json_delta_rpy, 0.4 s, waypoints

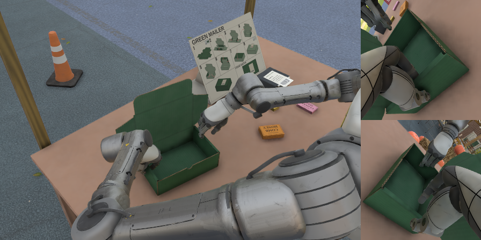R 567 -96 105, 27 3 -96, 26 96 10, 20, tips 14 25 134, 16 76 135, 7 48 77, -11 44 71. L 627 144 47, 26 -3 -96, 22 98 3, 0, tips 16 -37 134, 18 -56 133, 7 -49 67, -11 -47 60. Base. Camera 24 559 938, 54 -51 -67, -69 -73 0

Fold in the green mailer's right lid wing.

{"right": {"position": {"x": -10.0, "y": -36.8, "z": 21.0}, "rotation": {"roll": 4.6, "pitch": 3.0, "yaw": -15.8}, "grip": 0.23, "thumb": {"thumb_x": -0.2, "thumb_y": -3.0, "thumb_z": 0.0}, "index": {"index_x": -0.2, "index_y": 2.9, "index_z": 0.2}, "middle": {"middle_x": 0.0, "middle_y": 0.0, "middle_z": 2.0}, "ring": {"ring_x": 0.0, "ring_y": 0.1, "ring_z": -0.3}}, "left": {"position": {"x": -1.7, "y": 1.6, "z": -13.7}, "rotation": {"roll": -2.5, "pitch": 0.8, "yaw": 0.1}, "thumb": {"thumb_x": 4.0, "thumb_y": -32.0, "thumb_z": -15.0}, "index": {"index_x": 5.0, "index_y": 24.7, "index_z": -12.8}, "middle": {"middle_x": -0.1, "middle_y": 0.8, "middle_z": 1.5}, "ring": {"ring_x": 0.0, "ring_y": 0.1, "ring_z": 0.3}}, "base": {"forward": 0.0, "left": 0.1, "turn_left": 0.0}}
